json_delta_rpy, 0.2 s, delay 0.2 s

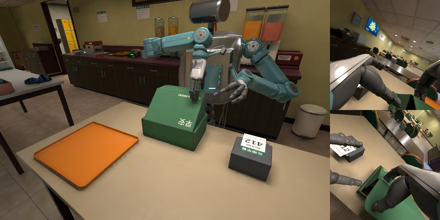R 510 32 208, -21 3 -98, 97 -11 -21, 78, tips 15 0 125, 21 93 126, 4 94 126. L 532 136 208, 66 -68 -32, -75 -63 -21, 96, tips 15 10 124, 21 -102 125, 4 -105 125. Base. Camera 1181 153 458, -82 -35 -45, -38 92 -3

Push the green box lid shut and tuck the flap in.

{"right": {"grip": 0.81}, "left": {"position": {"x": 13.1, "y": -8.4, "z": -12.9}, "rotation": {"roll": 4.4, "pitch": 0.7, "yaw": -6.8}}}
